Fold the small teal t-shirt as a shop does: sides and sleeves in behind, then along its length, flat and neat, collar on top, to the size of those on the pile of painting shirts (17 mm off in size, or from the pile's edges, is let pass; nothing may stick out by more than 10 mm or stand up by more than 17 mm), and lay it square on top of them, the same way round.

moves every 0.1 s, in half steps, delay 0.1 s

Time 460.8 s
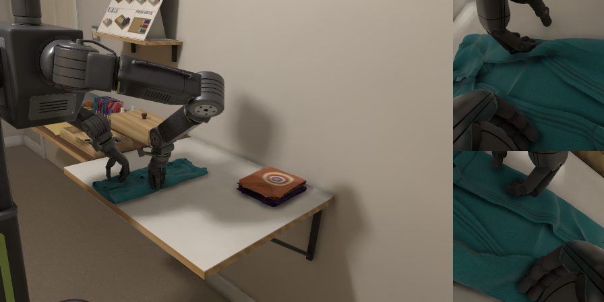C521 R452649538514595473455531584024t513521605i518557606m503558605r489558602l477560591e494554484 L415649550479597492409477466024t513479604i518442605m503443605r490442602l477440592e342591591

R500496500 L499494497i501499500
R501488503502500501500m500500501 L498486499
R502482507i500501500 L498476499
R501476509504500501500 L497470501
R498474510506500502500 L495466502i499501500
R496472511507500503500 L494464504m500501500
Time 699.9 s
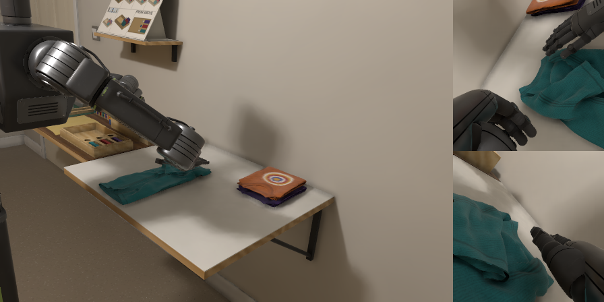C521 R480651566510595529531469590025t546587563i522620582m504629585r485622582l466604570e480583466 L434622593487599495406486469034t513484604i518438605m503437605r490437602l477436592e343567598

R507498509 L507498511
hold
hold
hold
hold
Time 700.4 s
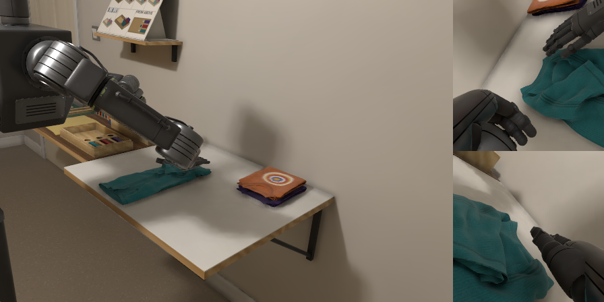C521 R480651567510595529531469590025t546587563i522620582m504629585r485622582l466604570e479583466 L435622594487599495406486469034t513484604i518438605m503437605r490437602l477436592e344567597

R499496497 L501498498
R503494503499502502500 L507500503499496497500
R507490509496504505500 L521500508497492497500
R512484513493508508500 L531502514494488493500
R515480516492508510500 L539502517492486493500
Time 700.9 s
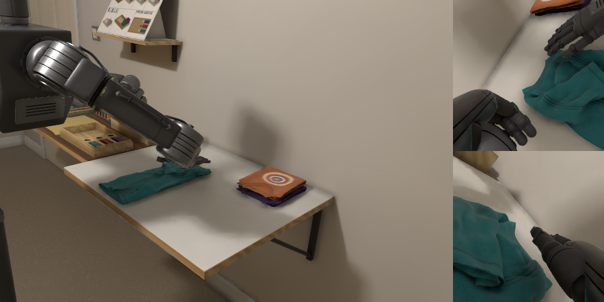C521 R481650568509596528532470590025t546587563i522620582m504629586r485622582l466604570e480582467 L436622595488599494407487467034t513484604i518438605m503437605r490437602l477436592e345568597

R518476520492510510500 L546504520493484491500
R519476522489512511500 L550506521493482491500
R521474525489512513500 L554508522493480489500
R522472526488514515500 L557510524493480489500
R524470526488514515500 L559514524495480490500
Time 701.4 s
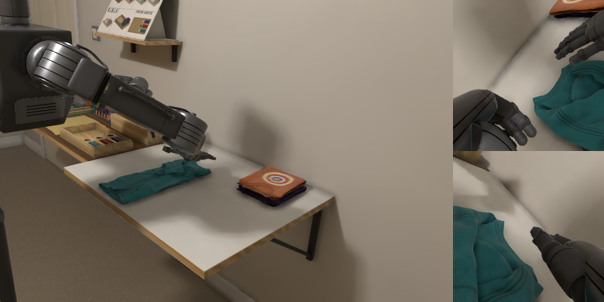C521 R485646572504598521541479589025t546587563i522620582m504629586r485622582l466604570e482577473 L446623599495599488410490457034t513484604i518438605m503437605r490437602l477436592e351570596

R524470526488514515500 L561518525495480490500
R524468528489514513500 L561522525497480492500
R524470526489512513500 L559526524498482493500
R522470526489512513500 L558528522502484494500
R522472526489512513500e492466548 L556532521504486495500
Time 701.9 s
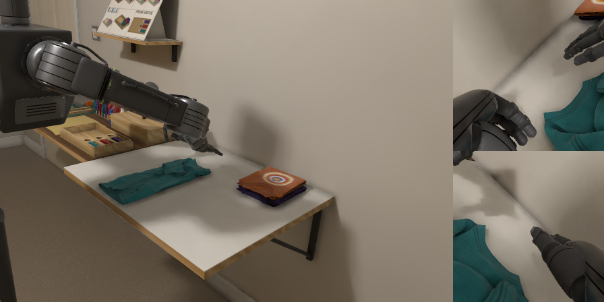C521 R489641577496599513550491586025t546587563i522620582m504629586r485622582l466604570e482570481 L458627604501599484416492446034t513484604i518438605m503437605r490437602l477436592e362573592

R519474524489512513500 L553532518504488495500
R519476522489512511500 L547532516504488495500
R516478519490510509500 L542528514
R513480516493508508500 L536524512505492498500
R507486509
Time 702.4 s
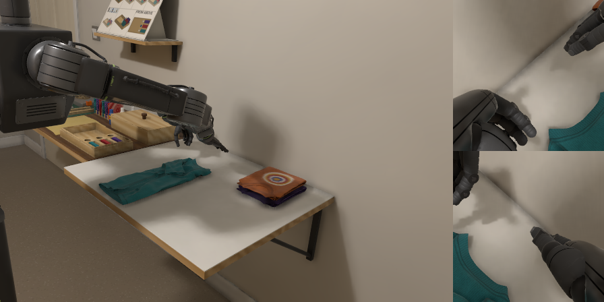C521 R493636582488599507557501582025t546587563i522620582m504629586r485622582l466604570e481564489 L468634608505599485420495440034t513484604i518438605m503437605r490437602l477436592e373575586

L512508502
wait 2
L498498499
R499498497
hold
Rt509494504i498497504m500494506r500499501
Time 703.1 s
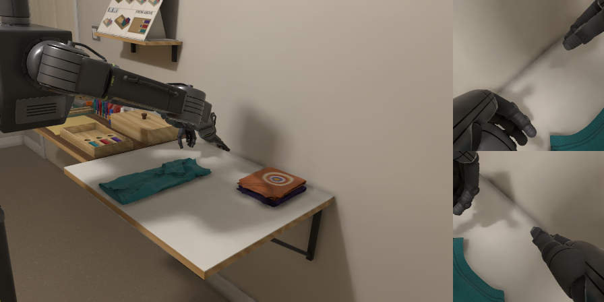C521 R494635583487599506558503581025t546587563i522620582m504629586r485622582l466604570e480564491 L471635609506599487421496438034t513484604i518438605m503437605r490437602l477436592e378575584

Rt519473517i495487512m499463520r500483513l501492507
Rt512447532i493478517m500424508r503440516l505463517
Rt483429537i493475516m501421475r506418487l513436500
Rt451428524i496481510m502450458r505437462l514442475
Ri498490505r503474459l504468466
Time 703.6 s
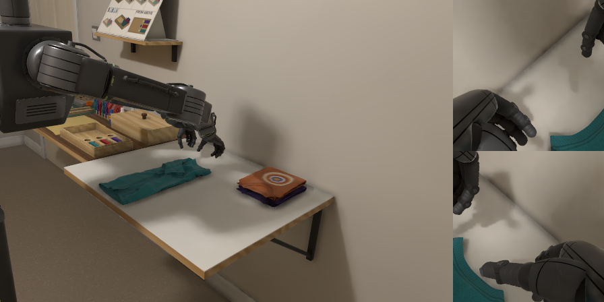C521 R494635583487599506558503581031t552526601i514596601m504544583r490546587l477551582e480564491 L471635609506599487421496438034t513484604i518438605m503437605r490437602l477436592e378575584

Rt473475499l505491478
Rt490491498m500499496l503499494
Rt496497499l502500496
hold
Rl501500498 Lt500503501i500496502m500504498r500501500
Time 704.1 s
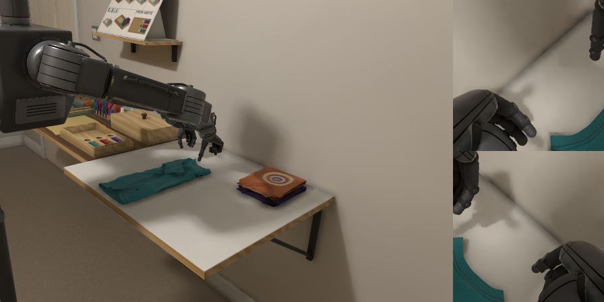C521 R494635583487599506558503581060t513490603i513589604m505536562r491534556l482532551e480564491 L471635609506599487421496438034t513484604i518438605m503437605r490437602l477436592e378575584

Rl500500499 Lt499511502i498487502m500515489r500512495l501505500
Lt500519500i497480500m501525473r501525480l503520493
Lt500521498i496480497m502520466r502526464l506531475
Lt501516497i497487497m501510471r502515462l504524462
Lm501502487l502509470
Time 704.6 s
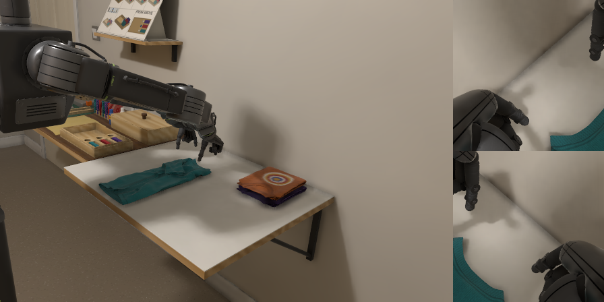C521 R494635583487599506558503581060t513490603i513589604m505536562r491534556l482532550e480564491 L471635609506599487421496438053t512505605i514415605m505463573r491465573l482464575e378575584

Lm500501495l500500484
Lt500501500m500500497r500500496
Rt500507501i500497501 Lt500492501i500502501r500500498
R499500497500502500500t500513501i500492501 L499502497500498500500t500486501i500508501l500500499
R499504497t500515501i500489502 L501504498t500485501i500511501
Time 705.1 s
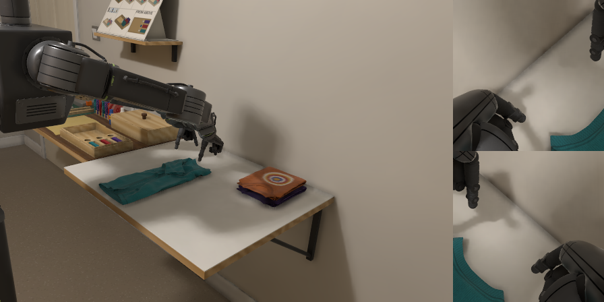C521 R494635583487599506558503581055t513494604i513587604m505536562r491534556l482532550e480564491 L471635609506599487421496438055t513506604i513413604m505464563r491466556l482467551e378575584

R498508499t500512500i500488500 L500508500500496500500t500488500i500512500
R498510499500504500500t500512500i500488500 L500510500500496500500t500487500i500512500
R498512499t500507500i500489500 L500512500500494500500t500493500i500513500
R499514497500504500500t500507500i500489500 L502512501500494500500t500494500i500506500
R499514497500504500500t500503500i500495500 L502514501501494498500i500505500
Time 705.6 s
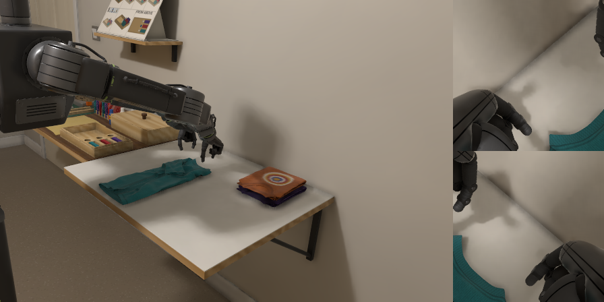C521 R494637583487599506560503580028t513512605i513568605m505536562r491534556l482532550e479565492 L471637609506599487423496436026t513487605i513433605m505464562r491466555l482467550e379576583

R499516497500504500500i500496500 L502514501501494498500i500504500
R499516497500506500500t500499500 L502516501500494500500t500501500i500502500
R498518499t500507499i500491499m500500499r500500499 L502516501500494500500t500493499i500508499m500500499r500500499l500500499
R498518499501504498500t500502500i500498500m501500500r501500500 L502518501500494500500t500497500i500503500m500499500r500499500
R499518497501504498500i500501500m500500501 L500518500500494500500t501490499i501509499m500500499r500500499
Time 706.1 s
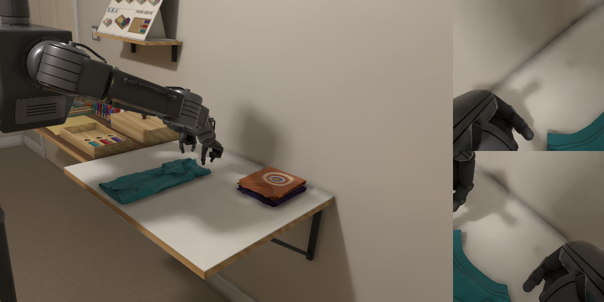C521 R495641583487599506562504578018t513517604i513559605m505536561r491534555l482532550e478567493 L472641610507599487426496433018t513483604i513440605m505464562r491466555l482467550e381577580

R499518497500504500500 L500518500500494500500t500502500i500497500m500500501r500500501l501500500
R499516497500504500500 L500516500500494500500
R498516499 L501516498500494500500i499495501
R499516497 L498516499502494501500
R499514497500502500500 L497516497502494501500
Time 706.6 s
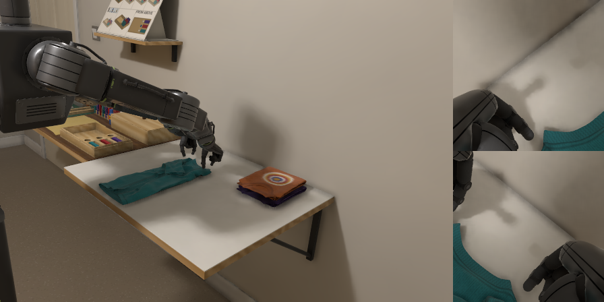C521 R495644583487599506564504577020t513517605i513562605m505536563r492534556l482532550e476569494 L473644610507599487428496430020t513483604i513438605m505464563r492466556l482467550e384577578

R499514497 L497514497
R497512497500502500500 L497512497501496498500
R497510497 L498510499
R497508497501502498500 L498508499
R497506497 L498506499500498500500
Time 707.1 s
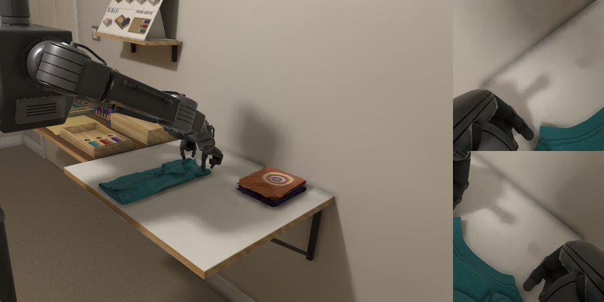C521 R495647583487599506565504576020t513517605i513562605m505536563r492534556l482532550e474571495 L473647610508599488430497428020t513483604i513437606m505464563r492466556l482467550e385578576

R497508497 L497506497
R497508497 L497506497
R499508497 L497508497
R499508497 L497508497
R497508497 L497508497
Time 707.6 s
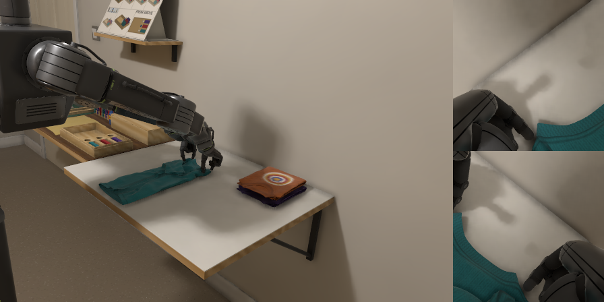C521 R495649583487599507565503576020t513517605i513562605m505536563r492534556l482532550e473572495 L473649610508599488431496428020t513483604i513437606m505464563r492466556l482467550e387579574

R496508499 L497506497
hold
hold
Rt499499500 L496500499
Lt500501501
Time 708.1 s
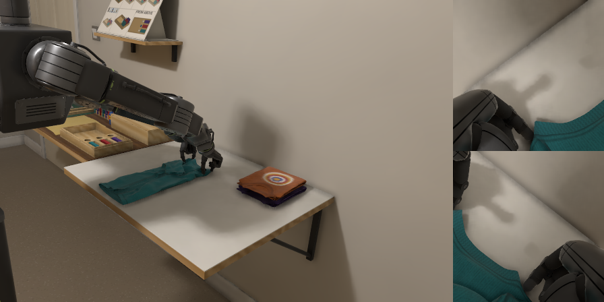C521 R495650583487599507565503576020t513517605i513562605m505536563r492534556l482532550e472573496 L473650610508599488431496428020t513483604i513437606m505464563r492466556l482467550e388579573

hold
Rt500499500
Rt500502500i499497500 Lt500497500i500504500
Rt500505500i499495500 Lt500494500i500506500
Ri500495500 L495500496i500506500
Rt500505500i500494500 Lt500494500i500506500
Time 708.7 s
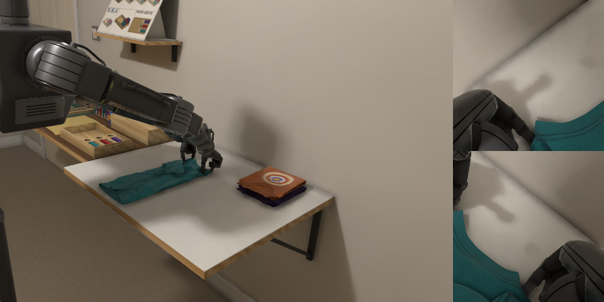C521 R495650583487599507565503576017t513518604i512559605m505536563r492534556l482532550e472573496 L473650610508599488431496428016t513481605i513442606m505464563r492466556l482467550e388579573

Rt500505500i500494500 L495502496t500494500i500506500
Rt500505500i500494500 L495502496t500494500i500507500
R497500497t500505500i501494500 L493502495503500499500t500493499i501507499
Rt500505500i501494500 L493502495t500493499i501507499
R497500497501500498500t500505500i501494500 L493502495t500493500i501506500
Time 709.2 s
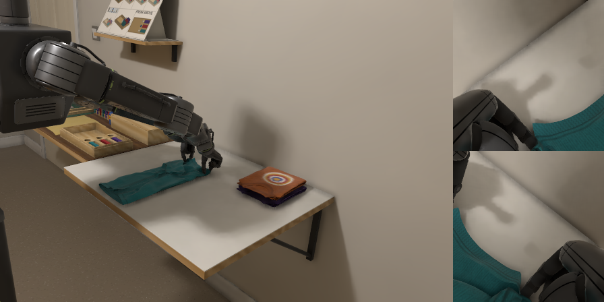C521 R495650583487599507565503576007t513524605i513551606m505536563r492534556l482532550e472573496 L473650610508599488431497428005t513475605i513451606m505464563r492466556l482467550e387579573

Rt500506500i501494500 L493500495t499494500i500505500
R499502497503500499500t500506499i501493499 L493502495501500498500t499493500i501507499
Rt500507499i501493498 L493502495t499491499i501508498
R499502497t500507499i501493498 L494502493t499493499i501508498
Rt499505499i500496499 Lt500487496i502511496m500500499r500500499
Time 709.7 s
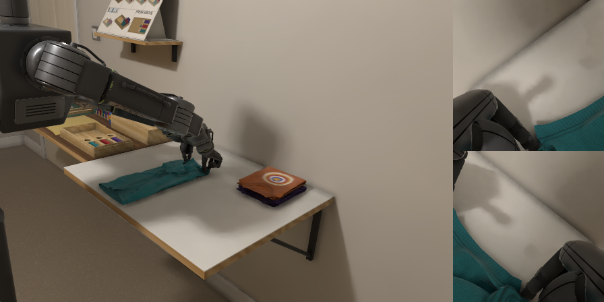C521 R495650583488599508565502576000t513528605i514544606m505536563r492534556l482532550e472573495 L472650609509599489431498428000t513470606i514455606m505464563r492466556l482467550e385580575

R499502497501500498500t501513495i502488495m500500498r499500498l500501499 Lt501480492i503519492m500500497r500500497l500500498
Rt502521492i504480491m500500497l501500498 Lt502474489i505525488
Rt502523491i504478489r500500497l501500498 Lm500500497l500500498
Rt502523491m501500497l501500498 Lm500500497r500500498l501500498
Rr500500498l501500498 Lr500500498
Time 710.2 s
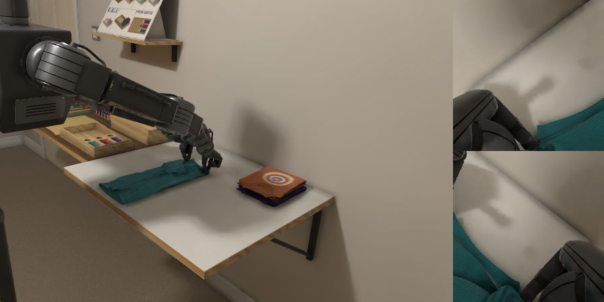C521 R495650583488599508565502576000t513529605i514542605m505536560r492534553l482533548e472573495 L472650609509599489431498428000t513468605i514456606m505463559r492466553l482467547e384580575

Rm500500497r500500498l500500498 Lm500500497r500500498l500500498
Rr500500498l500500498 Lr500500498l500500498
Rm500500497r500500498l500500498 Lm500500497r500500498
Rr500500498 Lr500500498l500499498
Rm500500498r500500498l500501499 Lm500499498r500499498
Rm500501498r500501498l500501499
Lm500499499l500499499
Rl500501499 Lr500499499
R499500497m500501499r499501499 L494502498
R497496497500502500500 L494498498502504501500
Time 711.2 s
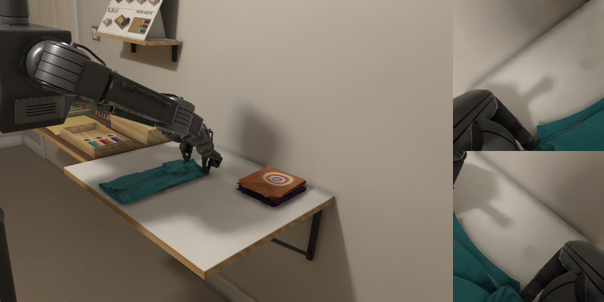C521 R495650583488599508565502576000t513529605i514542605m505537553r492535548l482534543e472573495 L472650609509599489431498428000t513468605i514456606m505462553r492466548l482465543e384580575

R497492497501504498500 L494492498503508499500r499499499e491494512
R497484497503502499500r500501499l500501500e510488497 L493486495503508499500
R496478494503500497500 L494480493501508496500
R494474493503496497500 L490474492501506496500r500499500
R491472490 L491472490503506497500
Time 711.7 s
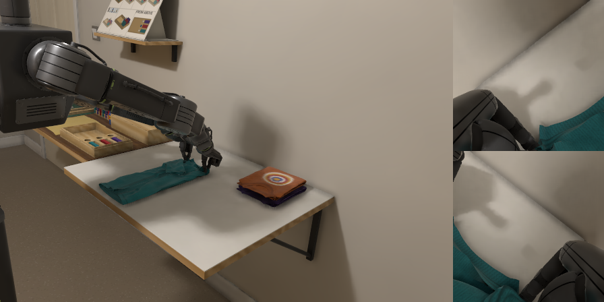C521 R495649583489599509566501575000t513529605i514542605m505538553r491536547l482535543e474571494 L472649609509599490428499430000t513468605i514456606m505462553r491464547l482465543e382580578

R492470488503496497500 L489470489503506497500
R488468487503496497500 L488470487
R487470484503494497500 L484470485501504496500
R483470483503494497500 L483470483501504496500
R483470483 L479470481503504497500
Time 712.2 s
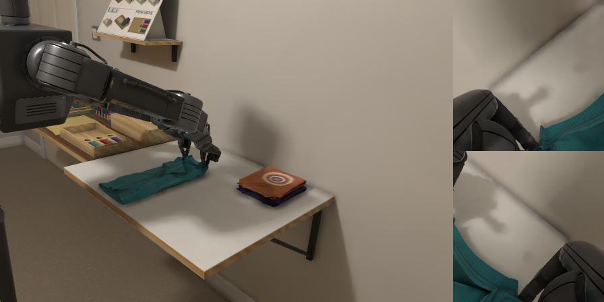C521 R493643581491599511564498577000t513529605i514542605m505538553r491536547l482536543e479569490 L470643607511599491426502433000t513468605i514456606m505462553r491464547l482465543e376579582

R483470483505496498500 L480470480503506497500
R483472483504496500500 L482472480
R483474483503496499500 L483474483501504496500
R485478484503496499500 L484478485501504496500
R487480484503496499500 L484480485
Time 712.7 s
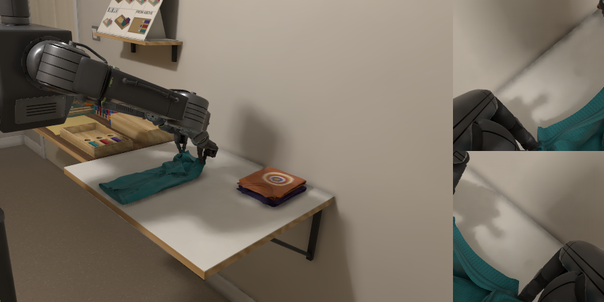C521 R490638578492599513562495578000t513529605i514542605m505538553r491536547l482536543e482567484 L467638604513599493424505435000t513468605i514456606m505462553r491464547l482465543e369579585

R488482487503496499500 L486482486501504498500
R489486489 L489486489
R493490491 L493490491501502498500
hold
hold
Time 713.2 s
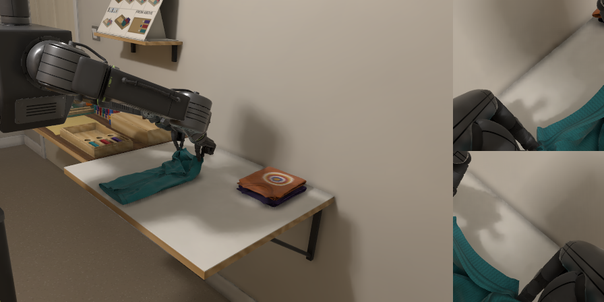C521 R488635576493599514560493580000t513529605i514542605m505538553r491536547l482536543e484566481 L465635602514599493423507437000t513468605i514456606m505462553r491464547l482465543e365579587

R496498499
hold
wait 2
R496494494501498498500 L495492496
R493488491 L490486492503502499500
R490480488503498499500e509490488 L487480489
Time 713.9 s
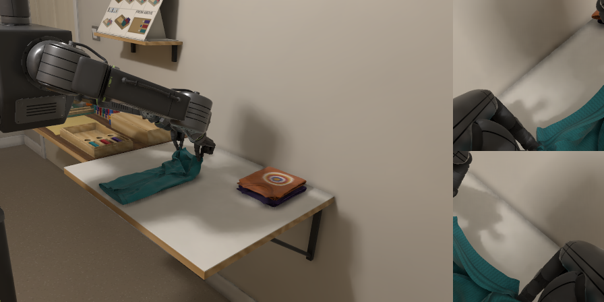C521 R488634576493599514560493580000t513529605i514542605m505538553r491536547l482536543e484565480 L464634601514599493423507437000t513468605i514456606m505462553r491464547l482465543e365579587

R487474484503498497500e511486487 L485476484503504497500
R485472484503496497500 L483472483
R481468482503496497500 L481470482501504496500e480488514
R480466480503496497500 L480466480501504496500
R478464479505496498500 L478464479503504497500
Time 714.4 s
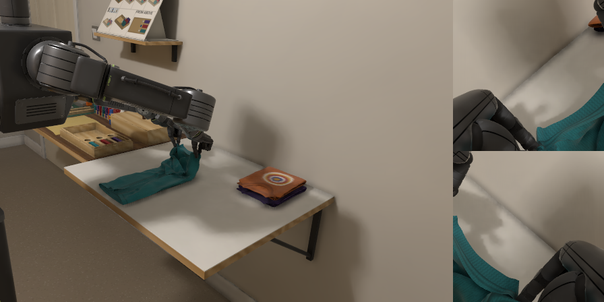C521 R485629573495599516558490581000t513529605i514542605m505538553r491536547l482536543e487563477 L462630599516599495422510439000t513468605i514456606m505462553r491464547l482465543e361579589

R479462477505496498500 L475462476504504495500
R478460474505494498500 L475460476504504495500
R476458474506496496500 L474460473505506493500
R474458473506496496500 L472458472505504493500
R473458470508496495500 L471458470505504493500
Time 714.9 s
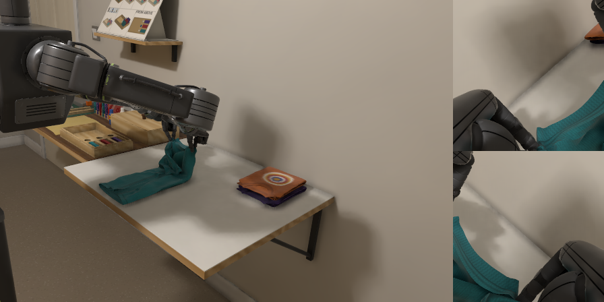C521 R481622569496598519555486582000t513529605i514542605m505538553r491536547l482536543e489561471 L457622594519598497420514441000t513468605i514456606m505462553r491464547l482465543e355577591

R473458470508496495500 L470456472505504493500
R473458470508496495500 L471458470505504491500
R473458470508496495500 L469458469505504491500
R471460470508496495500e509486471 L469460469505504491500
R471460468508496495500 L469462469505504491500
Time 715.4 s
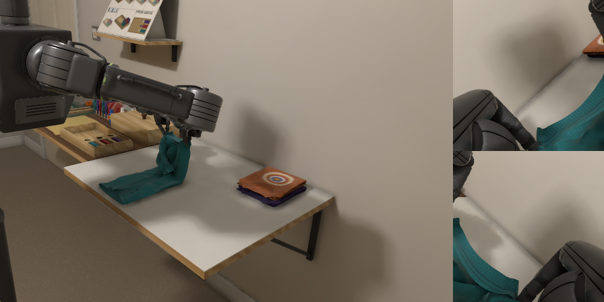C521 R476614564500597525553479582000t513529605i514542605m505538553r491536547l482536543e491559465 L452614589525597500420521444000t513468605i514456606m505462553r491464547l482465543e349576593

R470462467508496495500 L469464469505504491500
R470464467508496495500 L469464469505504491500
R471466470508496495500 L470466472505502491500e474490505
R473470470508498497500 L470468472505504493500
R474472473508498497500 L472470472505504493500
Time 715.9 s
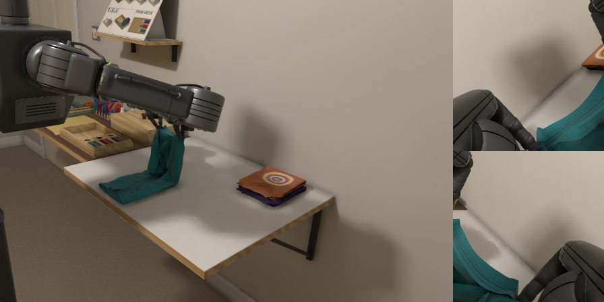C521 R471607558503595530550472582000t513529605i514542605m505538553r491536547l482536543e492558459 L446607583530595504420528447000t513468605i514456606m505462553r491464547l482465543e342575593

R476474474508498497500 L474472473505504493500
R477476476508496497500 L477476476505502493500
R479478477 L479478477502502494500
R480480480505498498500 L482480480502502494500
R483484483503498497500 L483484483
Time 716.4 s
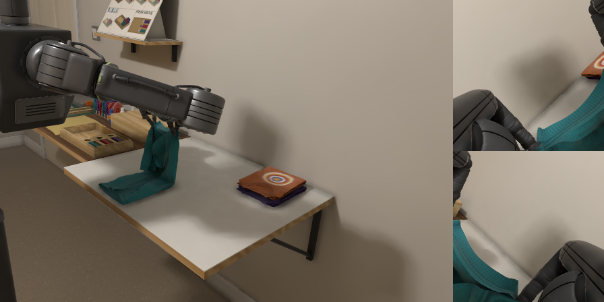C521 R467602553504594535548468582000t513529605i514542605m505538553r491536547l482536543e492557454 L442602579535594506420532449000t513468605i514456606m505462553r491464547l482465543e338574594

R490488488 L487490489
hold
hold
hold
L499498497
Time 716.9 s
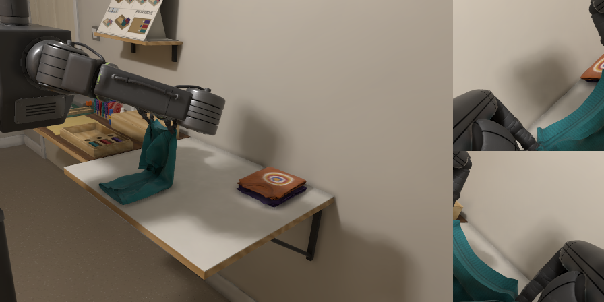C521 R465601552505593536547466582000t513529605i514542605m505538553r491536547l482536543e492557453 L440601577536593506420534450000t513468605i514456606m505462553r491464547l482465543e337574594

hold
L499498497503500499500
hold
hold
hold
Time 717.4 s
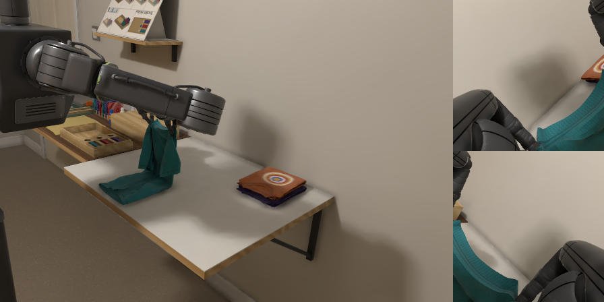C521 R465601552505593536547466582000t513529605i514542605m505538553r491536547l482536543e493557453 L440601577536593507421534450000t513468605i514456606m505462553r491464547l482465543e337574594

hold
hold
L498498499
hold
hold
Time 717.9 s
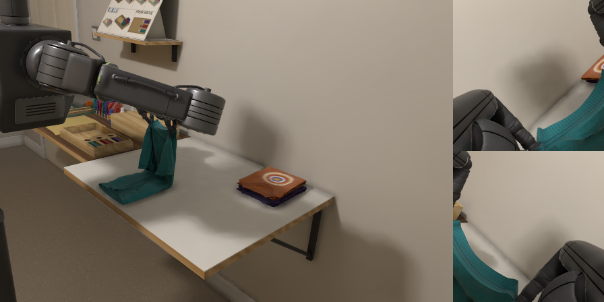C521 R465601552505593536547466582000t513529605i514542605m505538553r491536547l482536543e493557453 L440601577536593507421534450000t513468605i514456606m505462553r491464547l482465543e337574594

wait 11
R496500499 L499500497497500501500
R494500500499500502500 L497500497497500503500
R493500502497500503500 L497500497496502505500
R491500501494500504500 L497498497498502506500
R490500503492498503500 L497500497497502507500
